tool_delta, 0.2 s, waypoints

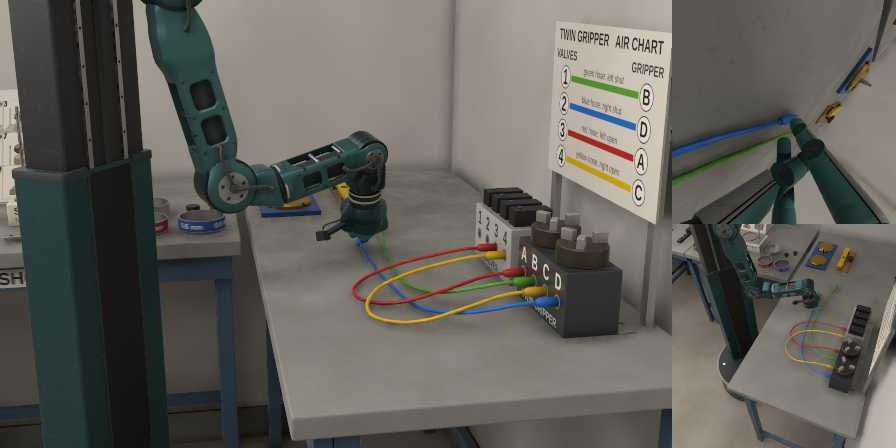R 46 492 1684, -2 60 80, -1 -80 60, 31, tips 0 35 135, 15 9 162, -15 9 161. Base. Camera 526, 0 27 96, 100 1 0

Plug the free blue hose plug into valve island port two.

R500482513500499500501t500500500i500500500m500500500 B500500500
